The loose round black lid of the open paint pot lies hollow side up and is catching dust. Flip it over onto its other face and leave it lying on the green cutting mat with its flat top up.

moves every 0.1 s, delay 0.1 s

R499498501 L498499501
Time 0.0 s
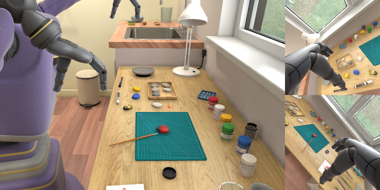C525 R463545370500600500597500523082t517489604i526592607m507592607e399556334 L481518490500600500403500477082t517511604i526408607m507408607e428493552

hold
R501500500501501500500
R504502498501502500500
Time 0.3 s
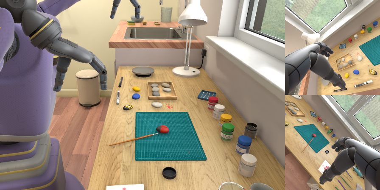C525 R463545370500600500597500523082t517489604i526592607m507592607e399555334 L481518490500600500403500477082t517511604i526408607m507408607e428493552

R508504497502504500500e504504502
R512505496504505499500e505507503
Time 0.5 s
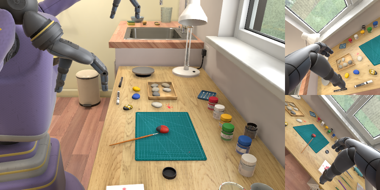C525 R465546369500600501598500521082t517489604i526592607m507592607e400556334 L481518490500600500403500477082t517511604i526408607m507408607e428493552

R516508495505506499500e505509504
R519511494505507500500e506508504
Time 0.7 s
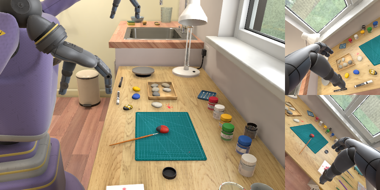C525 R468548368501600505599498517082t517489604i526592607m507592607e401559335 L481519490500600500403500477082t517511604i526408607m507408607e428493552

R522514494505508500500e508509505
R524518493504509501500e510511506 L499499501
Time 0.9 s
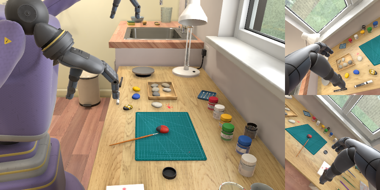C525 R471550367501600508599498513082t517489604i526592607m507592607e401559335 L481518490500600500403500477082t517511604i526408607m507408607e428493552

R526521493504509501500e510511507
R528523494504510501500e511511507
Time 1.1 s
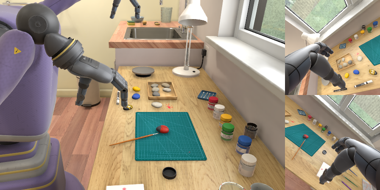C525 R478555365500599512600499504082t517489604i526592607m507592607e404563337 L481518490500600500403500477082t517511604i526408607m507408607e428493552

R529526496504510501500e512512508
R530529497502509501500e514513510
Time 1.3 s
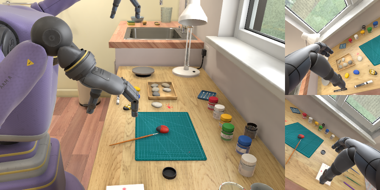C525 R483559364501599514600500499082t517489604i526592607m507592607e406564338 L481518490500600500403500477082t517511604i526408607m507408607e428493552

R529531499501509501500e515512511
R528532502500508501500e515511511
